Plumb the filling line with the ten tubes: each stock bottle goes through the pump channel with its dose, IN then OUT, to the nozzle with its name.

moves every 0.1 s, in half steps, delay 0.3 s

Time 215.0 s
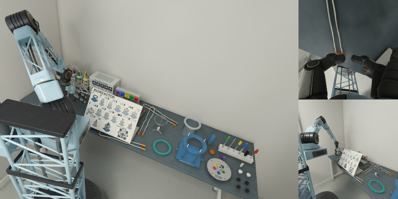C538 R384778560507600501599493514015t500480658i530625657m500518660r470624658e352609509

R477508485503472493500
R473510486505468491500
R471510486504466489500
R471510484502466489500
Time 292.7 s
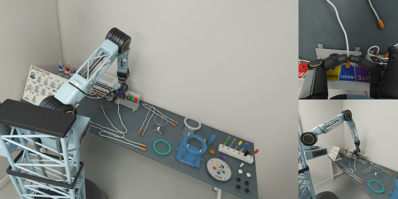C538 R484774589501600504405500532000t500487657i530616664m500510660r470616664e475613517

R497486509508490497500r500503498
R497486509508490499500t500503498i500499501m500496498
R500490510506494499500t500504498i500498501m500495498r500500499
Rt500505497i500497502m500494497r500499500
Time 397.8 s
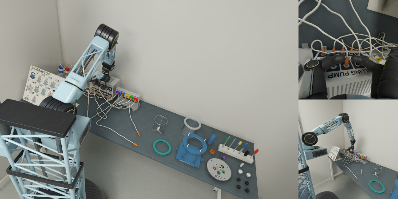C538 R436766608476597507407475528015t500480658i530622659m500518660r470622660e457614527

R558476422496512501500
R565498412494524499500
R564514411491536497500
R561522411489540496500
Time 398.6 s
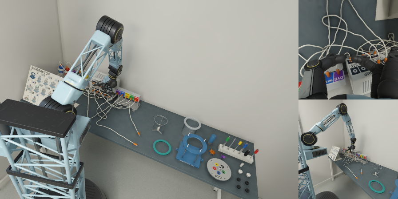C538 R455758581480598508417478551014t500480658i530622659m500518660r470622659e464596509

R563522413493542495500
R564522411493542497500
R564522411493542497500
R564522411493542495500
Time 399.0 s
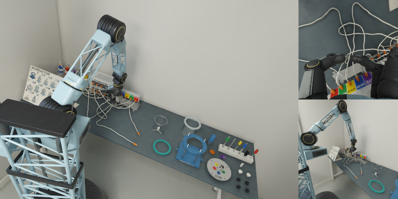C538 R469763562484599507437484576014t500480658i530622659m500518660r470622659e467593504

R561522413493542495500
R563522413493542495500
R563522411495540497500
R563522411497542496500
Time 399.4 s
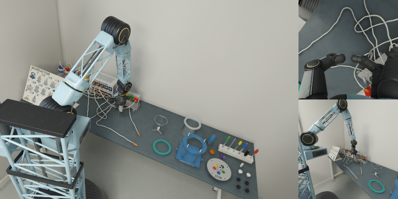C538 R485768541490599507467490594014t500480658i530622659m500518660r470622659e473592499

R564522411497542494500
R563522413495542495500
R563522413497542496500
R563522411499542496500
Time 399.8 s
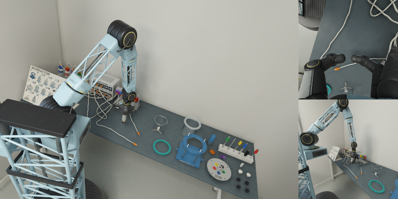C538 R498773521495600507498492600014t500480658i530622659m500518660r470622659e481593492

R563522413499542496500
R555520424499536496500
R544518436499530496500
R536516450499524496500
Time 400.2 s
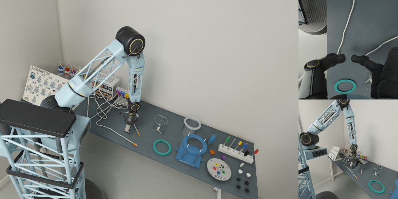C538 R510777505499600507525493597014t500480658i530622659m500518660r470622659e493596482

R526514463500518498500
R513510482500510498500
R503504493
hold
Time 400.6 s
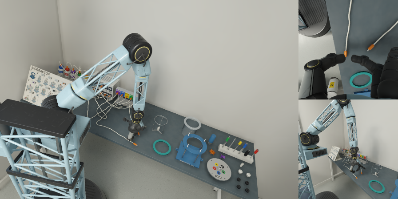C538 R520781490503600507547493588014t500480658i530622659m500518660r470622659e502599473

hold
R500514502498500500500
R499530504
R499544508500502500500
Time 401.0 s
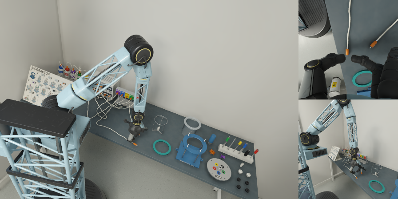C538 R522783488504600507551492586014t500480658i530622659m500518660r470622659e504600471

R499548506500502500500
R498544502
R498538502
R500530500
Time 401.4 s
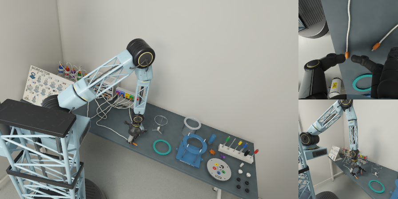C538 R522790489504600506552493585014t500480658i530622659m500518660r470622659e507605473

R500522500t500501500i500502498m500498500r500503498
R498514500t500505500m500495500
R498510500
Ri500503497m500495500
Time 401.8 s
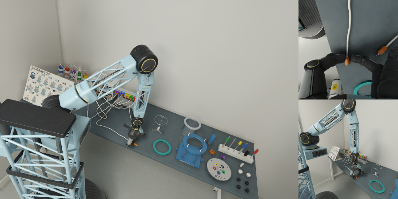C538 R522797489503600506552494585014t500480658i530622659m500518660r470622659e512613475

R500502500t500504500m500495500
Rm500495500
R500502500t500504500m500495500
Rt500501499m500497498r500499501
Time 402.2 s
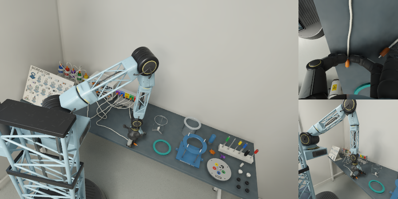C538 R522799489504600506552493585004t500485658i530621660m500512660r470624657e514616475

Rt500504498i500500499m500492496r500494505
Rt500507496i500496503m500488493r500493506
Rt500504498i500494504m500492496r500492506
Rt500503499i500496503m500495498r500492506
